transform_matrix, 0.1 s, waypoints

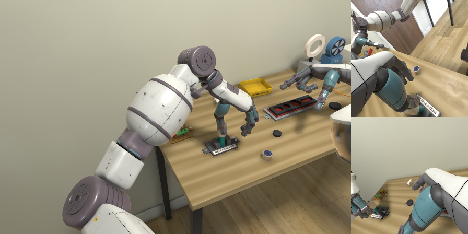R 602 -380 143, 1 82 -57, 100 -2 0, 85, tips 21 -14 152, 21 129 153, 8 54 93. L 623 -126 98, 1 -1 -100, 56 83 -1, 42, tips 27 -28 153, 34 -91 154, 9 -91 154. Base. Camera 152 292 643, 71 -33 -62, -46 -88 -6
right matrix: 0.007 1.000 0.014 0.602 0.572 -0.015 0.820 -0.380 0.820 0.003 -0.572 0.143; gripper: 0.085; thumb: 0.021 -0.014 0.152; index: 0.021 0.129 0.153; middle: 0.008 0.054 0.093
left matrix: -0.827 0.562 0.006 0.623 0.562 0.827 -0.012 -0.126 -0.012 -0.007 -1.000 0.098; gripper: 0.042; thumb: 0.027 -0.028 0.153; index: 0.034 -0.091 0.154; middle: 0.009 -0.091 0.154
base: 0.000 0.000 0.000

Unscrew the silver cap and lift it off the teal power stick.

right matrix: 0.006 1.000 0.014 0.603 0.577 -0.015 0.816 -0.380 0.817 0.003 -0.577 0.142
left matrix: -0.666 0.746 0.004 0.608 0.746 0.666 -0.004 -0.126 -0.005 0.000 -1.000 0.097; gripper: 0.039; thumb: 0.019 -0.031 0.152; index: 0.033 -0.090 0.154; middle: 0.009 -0.090 0.154
